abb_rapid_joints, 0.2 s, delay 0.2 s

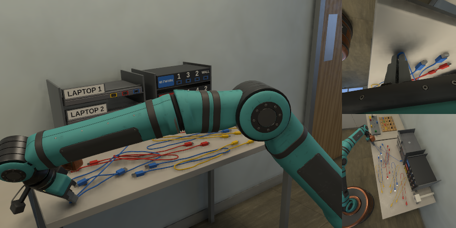R joints -72 35 67 -31 97 123, 437 784 20, 38 -45 -81, 76 65 0, 2. Camera -331 789 471, 88 -36 -30, -39 -92 -5
MoveAbsJ [-71.9,35.5,66.8,-30.7,97.2,122.9], vmax, fine, tool0;
g_MoveTo 2.3;

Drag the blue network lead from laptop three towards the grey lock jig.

MoveAbsJ [-71.9,35.2,67.0,-29.8,96.4,122.5], vmax, fine, tool0;
g_MoveTo 0.0;
